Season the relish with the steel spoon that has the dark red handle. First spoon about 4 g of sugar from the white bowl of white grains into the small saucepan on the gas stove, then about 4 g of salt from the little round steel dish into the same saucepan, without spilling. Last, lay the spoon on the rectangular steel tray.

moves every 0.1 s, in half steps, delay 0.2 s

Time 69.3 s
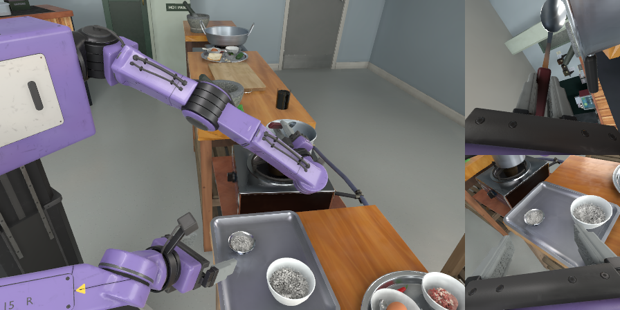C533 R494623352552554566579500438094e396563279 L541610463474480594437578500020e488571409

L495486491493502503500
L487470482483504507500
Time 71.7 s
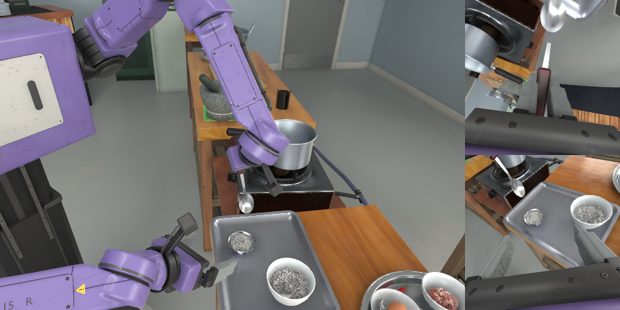C533 R494623352552554566579500438094e396563279 L508613405483576563406508466020e477507408

L493534483485502506500
hold
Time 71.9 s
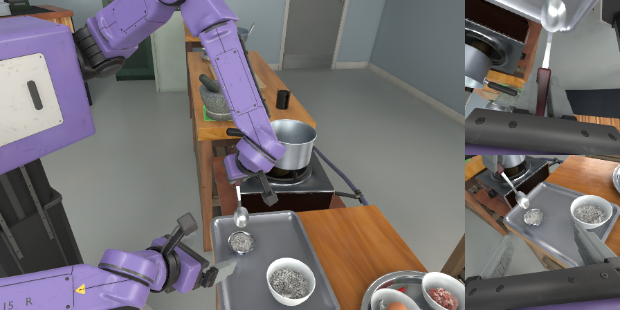C533 R494623352552554566578500438094e396563279 L507617403482579559406503467020e478508409

hold
L498500500
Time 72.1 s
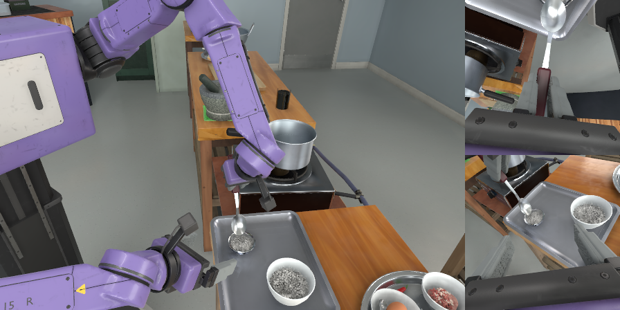C533 R494624352552554566579500438094e396563279 L506620401481581555405500467020e480510410

hold
L500502500
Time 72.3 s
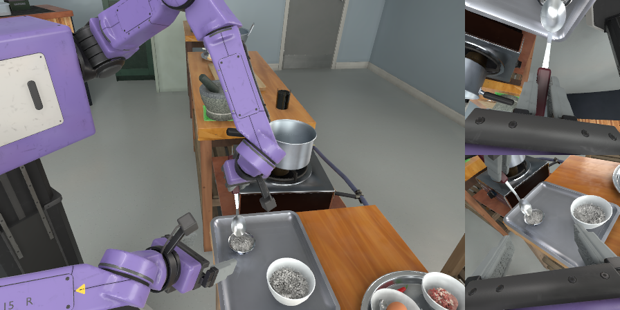C533 R494623352552554566579500438094e396563279 L506620401481582555405500467020e481510410

L502514502
L502526502500500498500
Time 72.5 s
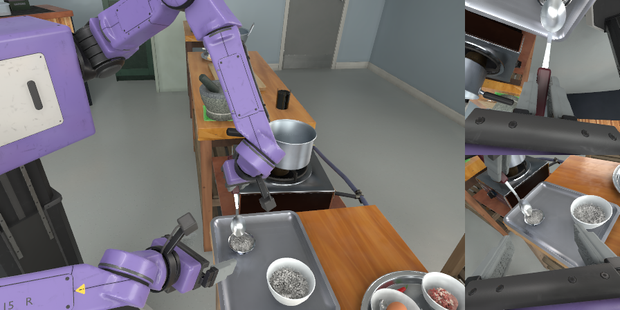C533 R494623352552554566579500438094e396563279 L506620401481582555405500467020e481510410

L502536502e506522485
L502534502
